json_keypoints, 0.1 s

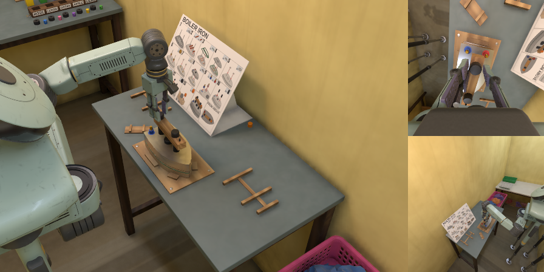R 604 253 162, 0 0 -100, 98 20 0, 30. Base. Camera 122 -726 1023, 41 62 -67, 83 -55 0
{"arm": {"points": [604.6, 252.3, 282.0, 579.7, 247.9, 162.0, 628.9, 257.8, 162.0]}, "base": [0.0, 0.0, 0.000]}

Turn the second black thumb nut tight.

{"arm": {"points": [604.3, 251.6, 282.0, 584.8, 236.7, 161.8, 623.3, 269.0, 162.1]}, "base": [-0.1, -0.1, 0.000]}
